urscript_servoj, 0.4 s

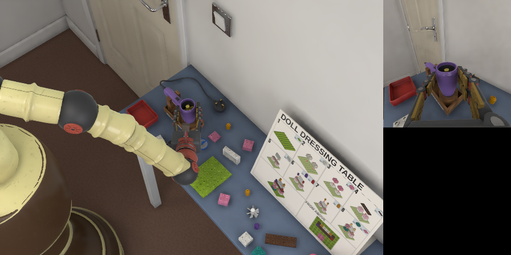R joints 60 31 70 47 81 79 32, 557 -367 898, 83 51 -24, 53 -85 1, 57. Torso joints 252. Base. Camera -242 -983 2392, 42 32 -85, 54 -84 -5
servoj([1.0410, 0.5331, 1.2178, 0.8211, 1.4199, 1.3750, 0.5638])
rq_move(146)
set_torso([0.252])
set_base([0.000, 0.000, 0.0000])

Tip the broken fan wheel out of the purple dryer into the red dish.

servoj([1.0386, 0.5027, 1.2346, 0.8219, 1.4171, 1.3753, 0.5800])
rq_move(164)
set_base([0.000, 0.000, 0.0002])
